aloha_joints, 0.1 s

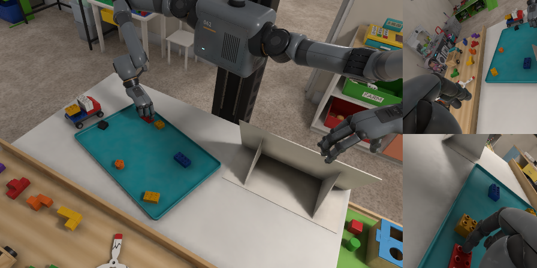R joints 36 85 -60 135 86 -36 -26, 412 -152 790, 1 3 -100, 23 97 3, 20, tips 16 22 123, 26 72 125, 6 44 69, -13 41 61. L joints 41 99 -7 68 122 -104 -51, 462 560 1162, 0 0 -100, -62 78 0, 96, tips 17 13 122, 29 -106 123, 6 -107 125, -18 -107 121. Torso joints 579. Base. Camera 1008 502 1607, -59 -36 -72, -59 80 8
[0.715, 1.723, -0.130, 1.178, 2.138, -1.814, -0.893, 1.00, 0.017, 0.013, 0.122, 0.029, -0.106, 0.123, 0.006, -0.107, 0.125, -0.018, -0.107, 0.121, 0.624, 1.489, -1.045, 2.360, 1.509, -0.629, -0.447, 0.21, 0.016, 0.022, 0.123, 0.026, 0.072, 0.125, 0.006, 0.044, 0.069, -0.013, 0.041, 0.061, 0.579, 0.000, 0.000, 0.000]

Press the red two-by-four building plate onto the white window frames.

[0.714, 1.724, -0.130, 1.179, 2.139, -1.814, -0.893, 1.00, 0.017, 0.013, 0.122, 0.029, -0.106, 0.123, 0.006, -0.107, 0.125, -0.018, -0.107, 0.121, 0.630, 1.500, -1.035, 2.369, 1.526, -0.634, -0.446, 0.05, 0.018, 0.028, 0.122, 0.026, 0.066, 0.124, 0.006, 0.044, 0.066, -0.013, 0.041, 0.058, 0.579, 0.000, 0.000, 0.000]
